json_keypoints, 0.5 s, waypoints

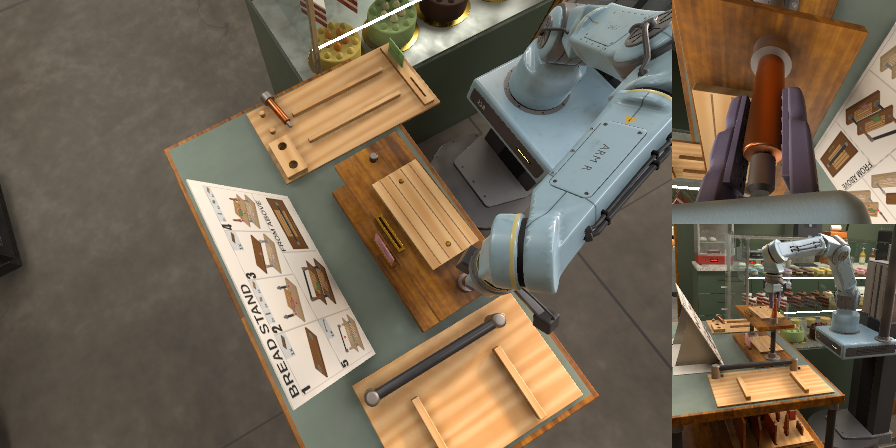R 582 335 246, 0 0 -100, 90 45 0, 20. Base. Camera 798 332 853, -11 -30 -95, -87 48 -5
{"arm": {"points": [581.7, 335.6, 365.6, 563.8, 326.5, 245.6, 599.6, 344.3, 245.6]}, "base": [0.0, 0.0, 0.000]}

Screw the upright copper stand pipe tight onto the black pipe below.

{"arm": {"points": [581.0, 327.3, 365.4, 572.4, 332.6, 245.4, 589.4, 321.6, 245.4]}}
